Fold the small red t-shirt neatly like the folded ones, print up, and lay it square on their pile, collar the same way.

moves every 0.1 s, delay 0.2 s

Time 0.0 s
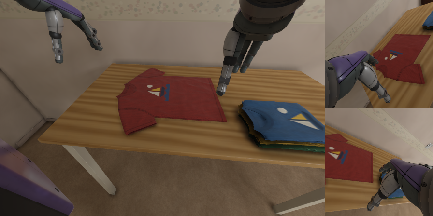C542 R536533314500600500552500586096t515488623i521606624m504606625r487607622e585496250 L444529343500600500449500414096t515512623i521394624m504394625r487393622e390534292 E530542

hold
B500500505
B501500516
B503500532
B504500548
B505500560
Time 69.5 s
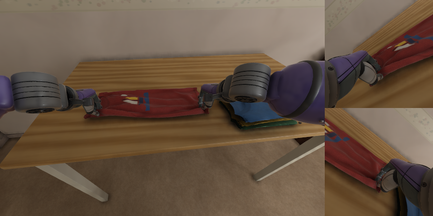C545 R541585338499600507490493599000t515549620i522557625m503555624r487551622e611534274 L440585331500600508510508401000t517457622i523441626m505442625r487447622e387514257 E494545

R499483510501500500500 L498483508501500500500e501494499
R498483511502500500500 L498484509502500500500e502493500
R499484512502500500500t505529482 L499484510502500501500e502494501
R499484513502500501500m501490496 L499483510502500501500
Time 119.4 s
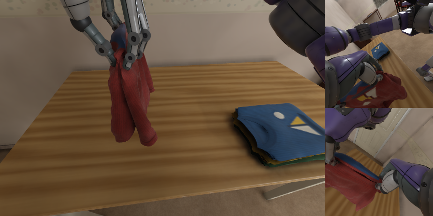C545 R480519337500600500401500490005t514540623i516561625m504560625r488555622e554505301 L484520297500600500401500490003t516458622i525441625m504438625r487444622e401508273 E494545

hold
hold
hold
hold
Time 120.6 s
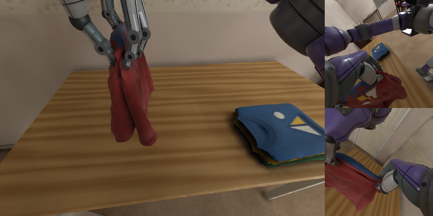C545 R480519337500600500401500490005t514540623i516561625m504560625r488555622e554505301 L484520297500600500401500490003t516458622i525441625m504438625r487444622e401508273 E494545

B497486500
B496482500
R501500500 B494478500
B494474500
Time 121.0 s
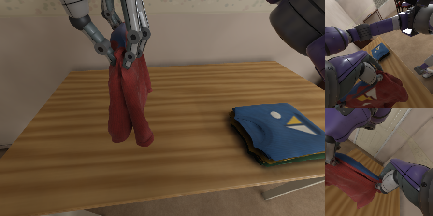C545 R480519337500600500401500490005t514540623i516561625m504560625r488555622e554505301 L484520297500600500401500490003t516458622i525441625m504438625r487444622e401508273 E494545

B493471500
B492469500
B491466500
B491464500
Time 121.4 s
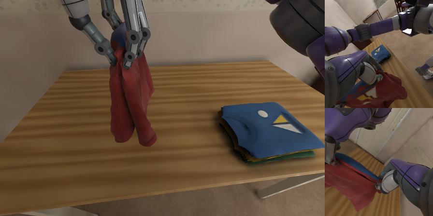C545 R480520337500600500401500490005t514540623i516561625m504560625r488555622e556505301 L484520297500600500401500490003t516458622i525441625m504438625r487444622e403508272 E494545

B491463500
B491463500
B491462500
B491462500
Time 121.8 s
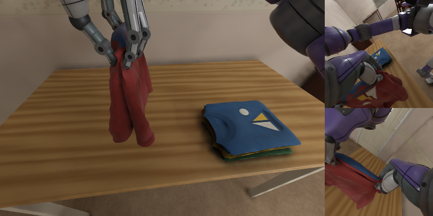C545 R480520337500600500401500490005t514540623i516561625m504560625r488555622e554505301 L484520297500600500401500490003t516458622i525441625m504438625r487444622e401508273 E494545

B491463499
B491464499
B491466500
B492467500
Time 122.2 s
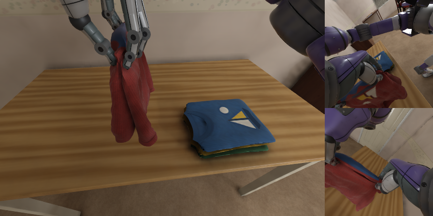C545 R480520337500600500401500490005t514540623i516561625m504560625r488555622e555505301 L484520297500600500401500490003t516458622i525441625m504438625r487444622e403508272 E494545

B493470500
B494474500
B494478500
B495481500
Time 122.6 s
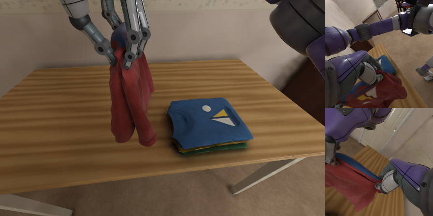C545 R480519337500600500401500490005t514540623i516561625m504560625r488555622e554505301 L484520297500600500401500490003t516458622i525441625m504438625r487444622e401508273 E494545

B496485500
B498489500
B499494500
hold
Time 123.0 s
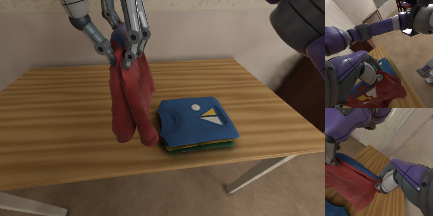C545 R480519337499600500401499490005t514540623i516561625m504560625r488555622e554505301 L484520297500600500401500490003t516458622i525441625m504438625r487444622e401508273 E494545

hold
hold
hold
hold
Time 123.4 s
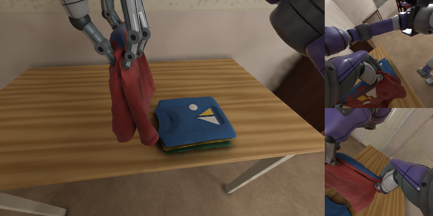C545 R480520337500600500401500490005t514540623i516561625m504560625r488555622e554505301 L484520297500600500401500490003t516458622i525441625m504438625r487444622e401508273 E494545

hold
hold
hold
hold
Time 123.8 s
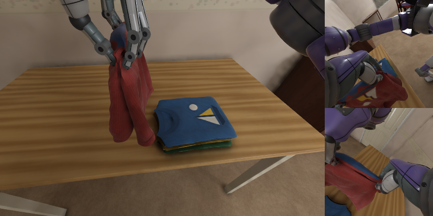C545 R480520337500600500401500490005t514540623i516561625m504560625r488555622e554505301 L484520297500600500401500490003t516458622i525441625m504438625r487444622e401508273 E494545

hold
hold
hold
hold
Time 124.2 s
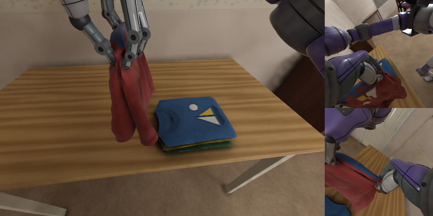C545 R480520337500600500401500490005t514540623i516561625m504560625r488555622e554505301 L484520297500600500401500490003t516458622i525441625m504438625r487444622e401508273 E494545

hold
hold
hold
hold
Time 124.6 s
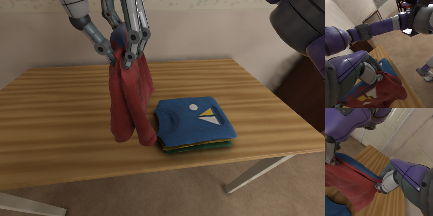C545 R480520337500600500401500490005t514540623i516561625m504560625r488555622e554505301 L484520297500600500401500490003t516458622i525441625m504438625r487444622e401508273 E494545

hold
hold
hold
hold
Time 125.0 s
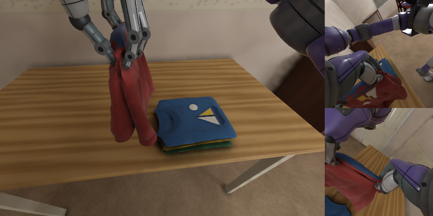C545 R480520337500600500401500490005t514540623i516561625m504560625r488555622e554505301 L484520297500600500401500490003t516458622i525441625m504438625r487444622e401508273 E494545

hold
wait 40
R500503500 L500503500
R500507500500500501500 L500507500500500501500
R501510500 L501510500500500502500
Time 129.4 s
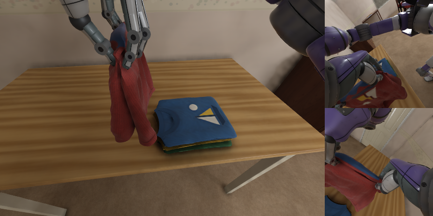C545 R480520337500600500401500490005t514540623i516561625m504560625r488555622e554505301 L484520297500600500401500490003t516458622i525441625m504438625r487444622e401508273 E494545

R501511500500500502500 L502511500
R502511500 L502511500499500502500
R502512500499500502500 L501512500
R502512500499500502500 L502512500500500502500
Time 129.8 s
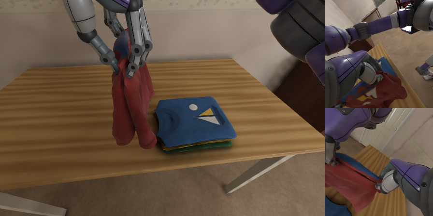C545 R480525337498600500401498490005t514540623i516561625m504560625r488555622e557509302 L484525297497600500401497490003t516458622i525441625m504438625r487444622e401510273 E494545

R503512500500500503500 L503511500500500503500
R505510500500500504500 L505510500500500504500
R508509501499500504500 L507510500500500504500
R509508501499500505500 L509509500499500505500
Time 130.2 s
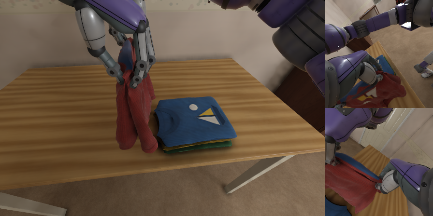C545 R481529337494600500401494490005t514541622i516561625m504560625r488555622e560512303 L485529297494600499401494490003t516458622i525441625m504439625r487444622e402511274 E494545

R510508501500500505500 L511507501499500505500
R511507501500500504500 L512506502500500504500
R511505502499500504500 L511505501500500504500
R510504502499500503500 L509504501500500503500i495522490e510493505
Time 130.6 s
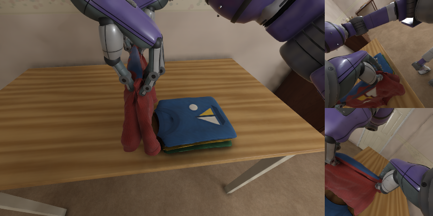C545 R485533337487599499401487490005t514541622i516561625m504560625r488555622e568518302 L490533298487599498401487490003t516458622i525441625m504439625r487444622e407510278 E494545

R509503501499500503500 L509503501500500503500
R505501500500500502500
L502501500m501514494r500502499
hold
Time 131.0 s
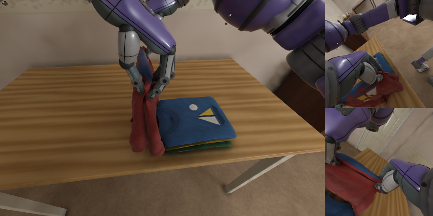C545 R489534338483598498402483490005t514541622i516561625m504560625r488555622e571521302 L493534298483598498402482490003t516458622i525442624m504439625r487444622e410508280 E494545

hold
hold
B500498500
B500491500
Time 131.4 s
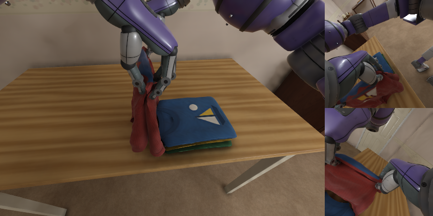C545 R489534338483598498402483490005t514541622i516561625m504560625r488555622e572521301 L493534298483598498402483490003t516458622i526442624m504439625r487444622e411508280 E494545

B500482500
R503500501 Lt505466480 B500475500
B500471500
B500471500
